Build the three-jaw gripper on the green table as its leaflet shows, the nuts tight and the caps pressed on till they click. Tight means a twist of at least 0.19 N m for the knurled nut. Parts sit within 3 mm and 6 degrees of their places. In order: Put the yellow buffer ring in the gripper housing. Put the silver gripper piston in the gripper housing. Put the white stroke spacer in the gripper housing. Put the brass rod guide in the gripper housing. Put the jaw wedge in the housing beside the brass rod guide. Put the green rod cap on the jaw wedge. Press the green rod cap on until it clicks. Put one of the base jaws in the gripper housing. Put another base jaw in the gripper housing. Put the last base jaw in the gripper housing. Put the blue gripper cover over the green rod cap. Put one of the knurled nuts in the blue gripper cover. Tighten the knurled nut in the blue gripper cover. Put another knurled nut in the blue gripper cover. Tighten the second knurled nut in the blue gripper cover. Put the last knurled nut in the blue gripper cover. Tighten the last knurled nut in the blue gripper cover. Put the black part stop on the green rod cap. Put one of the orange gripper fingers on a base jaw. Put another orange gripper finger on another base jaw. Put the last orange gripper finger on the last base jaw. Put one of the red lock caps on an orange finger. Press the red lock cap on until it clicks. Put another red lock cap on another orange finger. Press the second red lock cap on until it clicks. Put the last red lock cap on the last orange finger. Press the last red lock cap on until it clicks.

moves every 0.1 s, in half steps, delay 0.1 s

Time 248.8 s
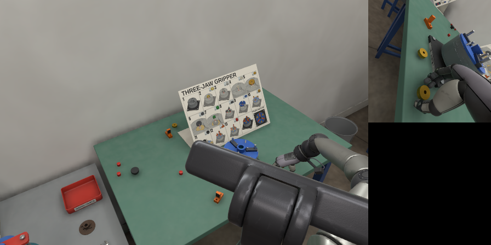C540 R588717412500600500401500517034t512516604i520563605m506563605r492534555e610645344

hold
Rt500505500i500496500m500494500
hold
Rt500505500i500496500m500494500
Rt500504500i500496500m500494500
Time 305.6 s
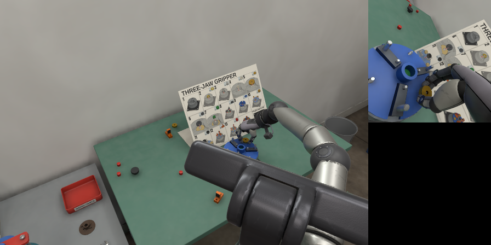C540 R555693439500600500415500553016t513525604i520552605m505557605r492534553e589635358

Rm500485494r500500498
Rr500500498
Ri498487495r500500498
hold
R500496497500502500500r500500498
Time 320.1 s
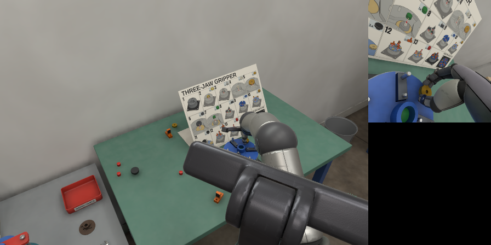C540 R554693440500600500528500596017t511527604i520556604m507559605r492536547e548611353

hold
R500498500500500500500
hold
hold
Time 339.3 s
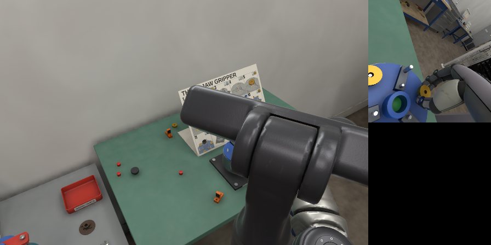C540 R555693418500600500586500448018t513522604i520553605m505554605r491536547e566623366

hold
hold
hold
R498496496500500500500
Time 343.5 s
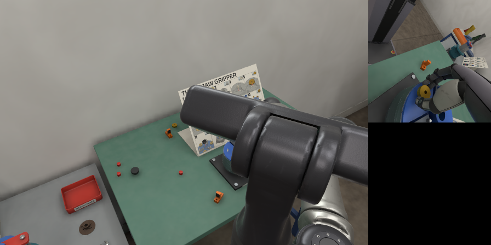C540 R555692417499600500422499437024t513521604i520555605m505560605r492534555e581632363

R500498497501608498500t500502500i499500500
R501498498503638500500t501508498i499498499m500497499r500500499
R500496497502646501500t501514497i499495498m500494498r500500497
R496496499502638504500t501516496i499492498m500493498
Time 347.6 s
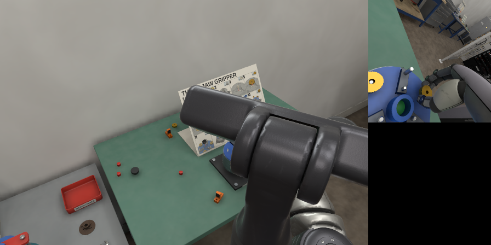C540 R555693419501600501584500446017t512525604i520553605m505558604r492537547e559620366

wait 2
R498496490t501508498i499496499m500496499
R497496487499498502500t500501500i500499500m500499500
R497496487499494502500t500499500i500501500m500501500
R496496489497484500500t500498500i500503500m500503500
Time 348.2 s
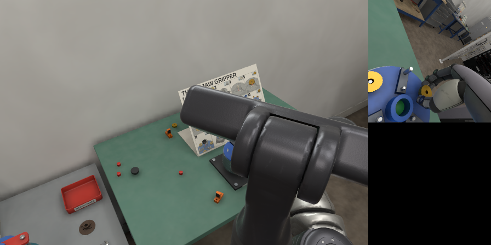C540 R555693418501600501585500447020t513523604i521554606m505558604r492537547e560619366

R496498492497448500500i500503500m500504500
R497498495497408500500m500501500e530446483
R498498496499378502500t498500500m500498500
R498498496499366502500t498500499e557430469
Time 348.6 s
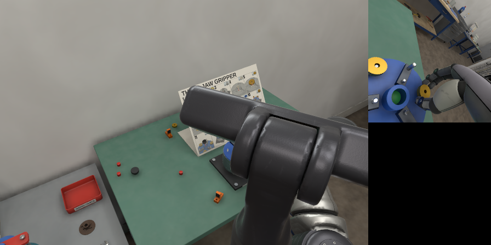C540 R555693418500600500599500487025t513521604i521557606m505560604r492537547e564611364

R497498495500362500500
R497498495500362500500t499501499e572446461
R497498495500362500500
R497498495500362500500t500502500e591472454
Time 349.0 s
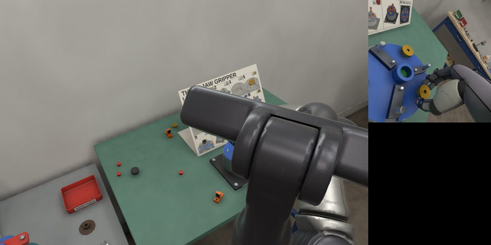C540 R555693418500600500579500561024t512521604i521557606m505558604r492537547e575602358

R497498495500362500500
R497498495500362500500t500501500
R497498495500362500500
R497498495500370500500t501502501i499498500m500497501r500497508
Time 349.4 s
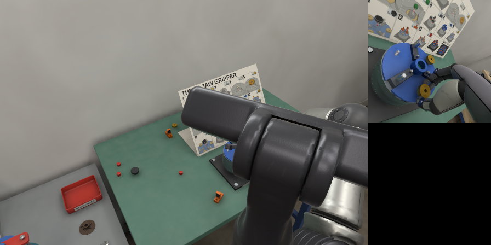C540 R555693417500600499512501599023t512522604i521557606m505558604r492537547e589599350

R498498496502404501500t501503501m500499501
Rm500501500r500498507
R498496499502484501500t500504500
R497496497500512500500t500505500
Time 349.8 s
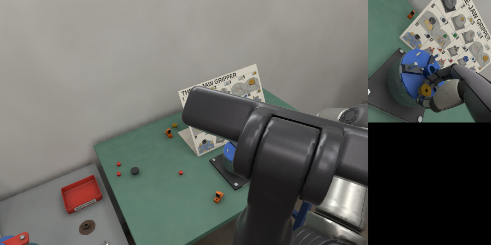C540 R555693417500600500471500596022t512524605i520558606m505559605r492534555e590597348

R498498499500556500500t501505498i499494498m500496499
R498498499500602500500t501511496i499491497m500492498r500500498e499524517
R500496500500634500500t502511496
R500496500501648498500t502512496i499491498m500492498r500500497
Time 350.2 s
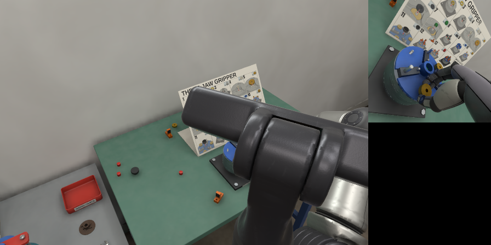C540 R555693417500600499515501599019t512525604i520556605m505558605r492534554e590600351

R500496500503652497500t502514496i498491498
R500496497503652497500t502517495i498490498m500493498r500500498e402524551
R500496497501652498500r500500498
R501496496501652498500t502518494r500500498
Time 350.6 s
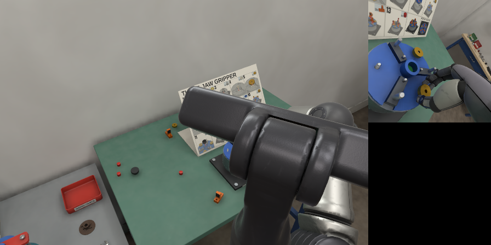C540 R555693418500600500585500552018t513524605i520555606m505556605r492534552e574603359

R501498496500652500500i499492497m500495498r500500498e427566540
R500496494500652500500
R501498496500652500500r500500498
R500496494498644499500
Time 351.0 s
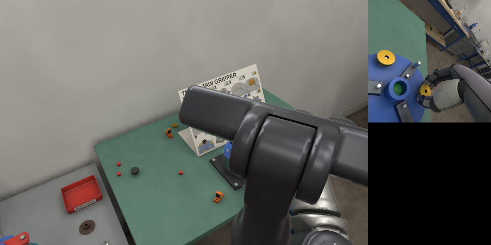C540 R555693418500600500595500468018t513524605i521554605m505556605r492534549e563615365

R500496494498602499500
R500496494500556500500r500501499
hold
hold
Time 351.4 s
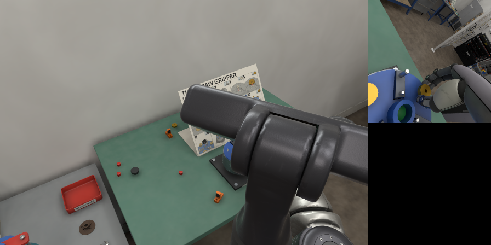C540 R555693418500600500571500429018t513524605i521555605m505556605r492534548e558623367

hold
Ri498492498r500501499
R498496496500500500500
hold
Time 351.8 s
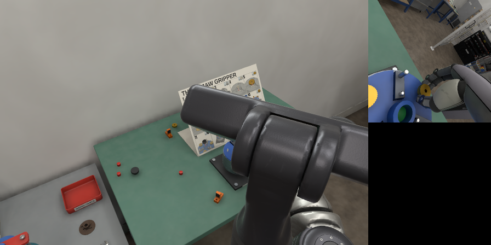C540 R555693418500600500570500429018t513524604i521555605m505556605r492535547e558624367

hold
hold
R500496494t500511497i499495499m500497499
R502496494500496500500t500502500i500499500m500499500
R502496494500490500500t500499500i500501500m500501500
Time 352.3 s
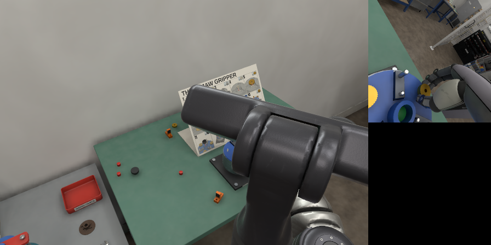C540 R555693418500600500570500428019t514524605i521556606m506556605r492536547e558624367

R502496494500480500500t500498500i500502500m500503500
R503498497500442500500t499497500i500504500m500504500
R501498498500400500500m500502500e530430483
R501498498501368498500
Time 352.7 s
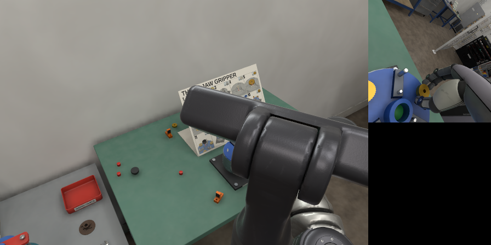C540 R555693418500600499582500443026t514520605i521559606m506559605r492536547e560618366

R497496497500352500500t499500499e553412468
R498496496500348500500t500500499
R497496495500348500500e572430458
R497498495500350500500
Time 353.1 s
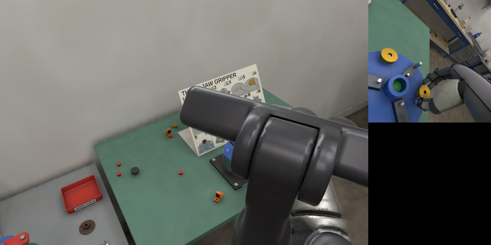C540 R555693418501600500598499522028t514519604i521560606m506559605r492536547e569604360

R495498493499350502500e591460454
R495498493499350502500e598476452
R495500493500350500500r500500501e601490451
R497500495500354500500t499500500i499500499r500499504
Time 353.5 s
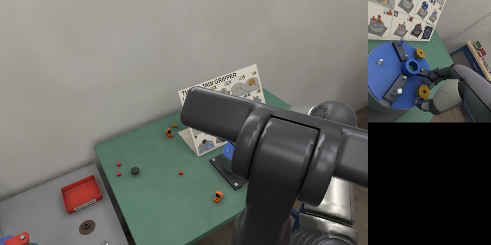C540 R555692418500600499547500588028t514519604i521560606m506559605r492536547e584599353

R498500493500360500500t499501500i499495499m500498500r500498508
R500498497502394501500t499504500i499494499m500496500
R498496499502438501500i499500500m500501500
R497496500502478501500t500504500m500501500r500500502
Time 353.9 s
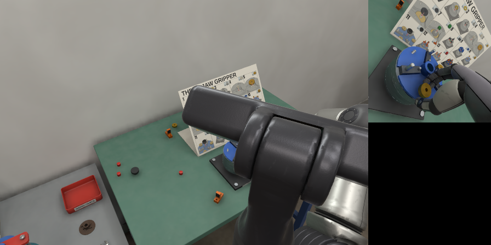C540 R555693417500600499476501597024t513521604i520558605m505558605r492534554e589597349

R497496497502504501500t500503500
R498498499500548500500t500503500e521520500
R500498500500594500500t500503500
R499498502500630500500t500503500
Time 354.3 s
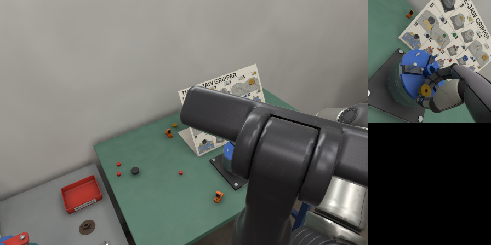C540 R555693417500600499484501599023t513525604i520559605m506560605r492534556e591599349

R499496502501646498500t501503499i500497499m500497499
R497498500503650497500t501510497i500494499m500495498r500500498
R497498500503652497500t502516494i499492498m499492497
R497498500501654498500t503516495r500500497e404536550
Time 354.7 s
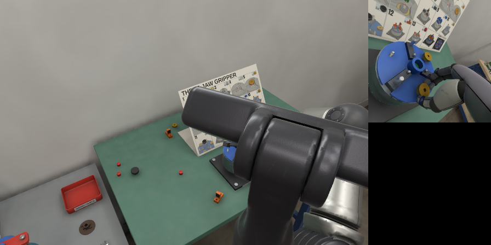C540 R555693417500600499561501580020t511525604i520557605m505557604r492534555e578601356

R497498500501654498500t505516495i499493499m500496499
R499498502500654500500r500500498e426566542
R499498502500652500500m500498500r500500498
R500498500500652500500t506517495r500500498
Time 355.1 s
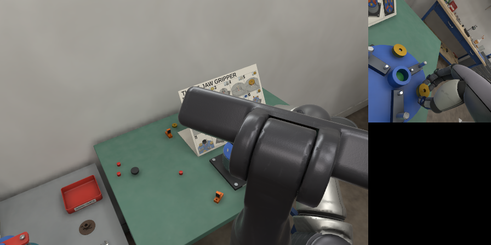C540 R555693417500600500600500504018t509525604i520556605m505554603r492534552e565610363

R500498500500650500500r500500498
R501498498500614500500r500500498
R501498498499566502500
Rt507517494i499494498m500497499r500501498
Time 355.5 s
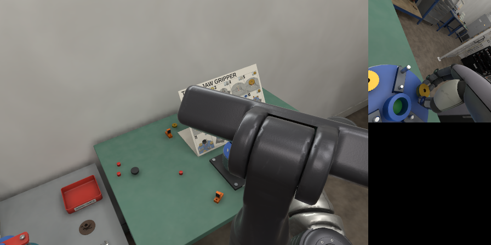C540 R555693418500600500575500434018t509525604i520556605m505554604r492534550e558622367

R503498497500508500500
hold
hold
R500498497t506516495r500501499
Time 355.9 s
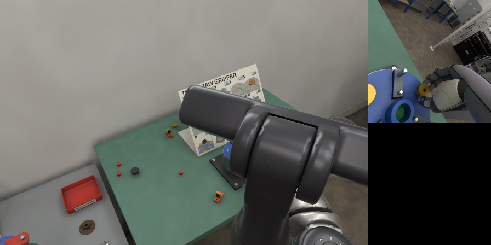C540 R554693417500600499571500429018t511525604i520556605m505554604r492535548e557623367

hold
hold
hold
R504498498t503512497i499495499m500499500
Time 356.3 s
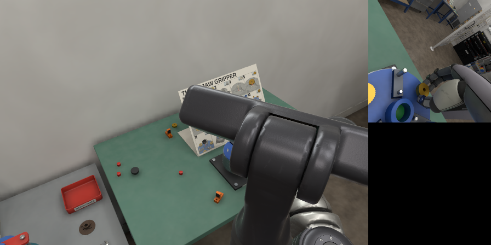C540 R554693417500600499571500429018t512525604i520557605m505554604r492536547e557623367

R507498498499496502500t501504499i500498500
R508498499499492502500t500499500i500501500m500501500
R506498500502482501500t500498500i500503500m500503500
R504498501503444500500t501499500i500504500m500504500
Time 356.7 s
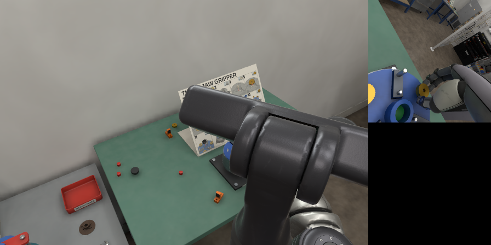C540 R555693417500600499572499431021t511522604i520557605m505554604r492536547e558623367

R500498500503400500500i500501500e527426483
R498498499501368498500m500501500
R498498496500354500500t501501499m500499500e550412469
R497498495500350500500m500499500
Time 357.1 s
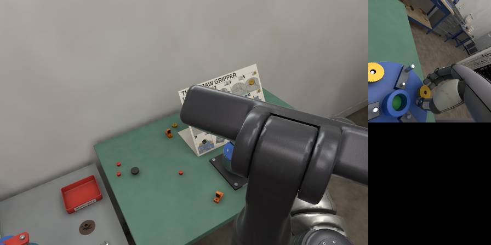C540 R555693418500600500598500479025t513520605i520559605m505557604r492536547e563610363

R497498495500348500500e570430460
R497498495500348500500t499502499
R497498495500348500500t499503500e590458455
R497498495499348502500t499503500
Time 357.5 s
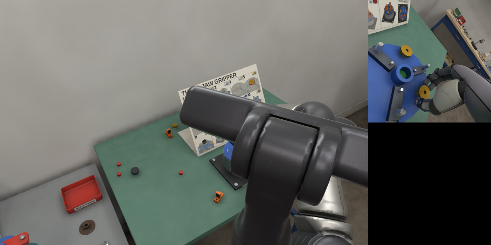C540 R555693418500600500580499561025t513520604i520559605m505557604r492536547e575599357

R497498495499350502500
R498498493500352500500t499502500
R500500494500358500500t499500500i500497500m501499501r500498508
R498498496503394500500t500498500i500496500m501502501
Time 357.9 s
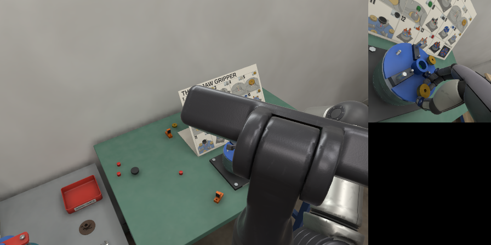C540 R555693417500600499506501600023t512522604i520559605m505557604r492535547e588597350

R498496499503438500500t501501500i500499500m500501501
R497496497502480501500t502509498i499496499m500497499r500500501
R497498497500508500500t502515496i499494498m500493498r500500498
R498498499500552500500t502515496i499492498m500493497e519520503
